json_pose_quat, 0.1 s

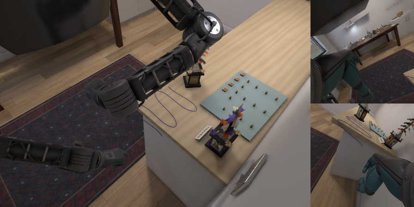R 258 -68 785, 1 -1 -100, 27 96 0, 9, tips 18 30 106, 18 64 108, 7 44 74, -10 40 66. L 180 -4 1097, -27 9 -96, 96 8 -26, 72, tips 15 12 123, 16 -106 124, 6 -44 75, -10 -40 66. Base. Camera 601 -175 1612, -44 44 -79, 69 72 1
{"right": {"position": [0.258, -0.068, 0.785], "rotation": [0.005, 0.138, 0.990, -0.003], "gripper": 0.009, "thumb": [0.018, 0.030, 0.106], "index": [0.018, 0.064, 0.108], "middle": [0.007, 0.044, 0.074], "ring": [-0.010, 0.040, 0.066]}, "left": {"position": [0.180, -0.004, 1.097], "rotation": [0.130, -0.675, -0.724, 0.057], "gripper": 0.072, "thumb": [0.015, 0.012, 0.123], "index": [0.016, -0.106, 0.124], "middle": [0.006, -0.044, 0.075], "ring": [-0.010, -0.040, 0.066]}, "base": [0.000, 0.000, 0.000]}

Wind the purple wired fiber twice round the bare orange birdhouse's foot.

{"right": {"position": [0.257, -0.068, 0.784], "ring": [-0.010, 0.040, 0.065]}, "left": {"position": [0.188, -0.012, 1.060], "rotation": [0.111, -0.608, -0.786, 0.012], "index": [0.016, -0.105, 0.124]}}
